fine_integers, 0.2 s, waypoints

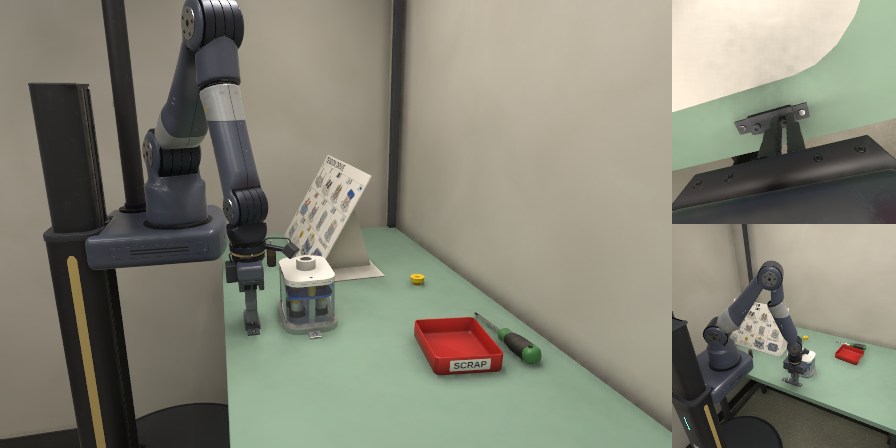R 213 -315 848, 0 0 -100, 1 -100 0, 10. Base. Camera 174 -1201 1276, 23 94 -27, 97 -23 0
21302,-31536,84807,-31389,-147,-46,981,0,0,0

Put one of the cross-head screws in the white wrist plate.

21570,-31627,88139,-31255,-3447,-14,16,-4,13,0
